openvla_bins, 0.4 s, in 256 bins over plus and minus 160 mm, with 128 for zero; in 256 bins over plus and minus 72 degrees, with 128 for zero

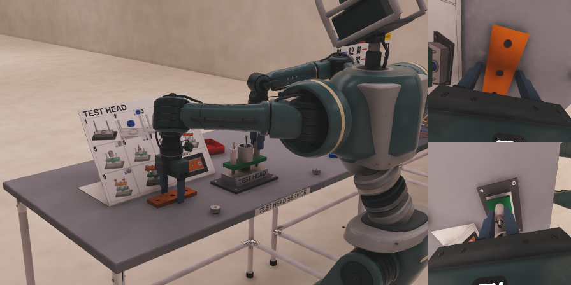R 143 8 1700, -1 96 30, 67 22 -71, 19. L -127 160 1556, 0 96 29, 67 22 -71, 70. Base. Camera 628, 0 -95 -30

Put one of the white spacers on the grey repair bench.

128 122 126 128 128 128 1 128 123 126 128 128 128 162 128 128 128
